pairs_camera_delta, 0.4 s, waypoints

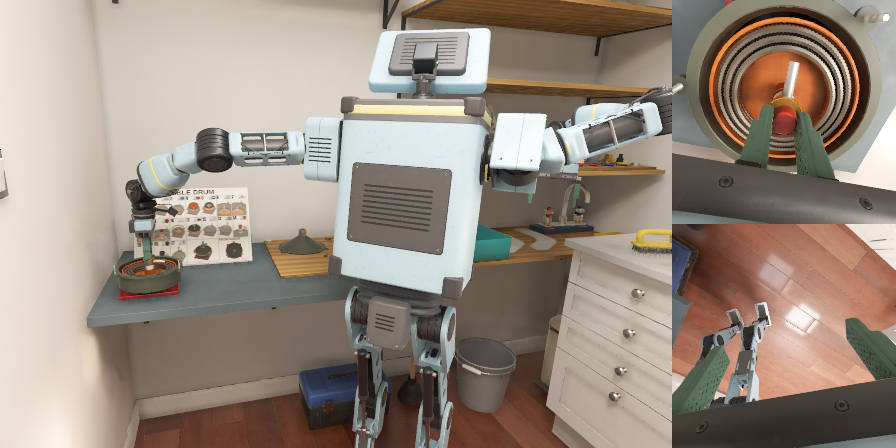R 669 -70 1297, -3 97 25, 90 13 -41, 110. L -598 97 1330, -3 97 25, 30 24 -92, 21. Base. Camera 1359, 3 -97 -25

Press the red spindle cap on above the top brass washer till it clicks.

R: position x=+0 y=+0 z=+1 rotation rx=+0.1 ry=+0.0 rz=+0.0 | L: position x=+0 y=-1 z=+0 rotation rx=+0.2 ry=-0.8 rz=+0.1 grip=+11 | base forward=+0 left=+0 turn_left=+0.0
